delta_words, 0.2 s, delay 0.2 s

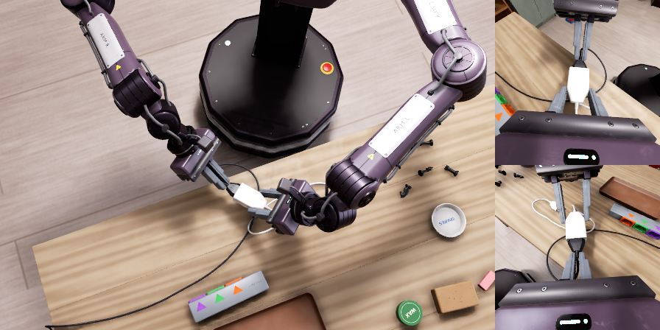R -10 1178 309, 58 68 -45, -50 -14 -86, 6. L 75 1170 261, -64 73 24, 49 14 86, 41. Camera 1236, 4 96 28, 100 -4 0

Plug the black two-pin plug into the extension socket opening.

R right 12 up 1 near 6 tipaway 0 close 6 L left 6 away 4 tipaway 0 close 10
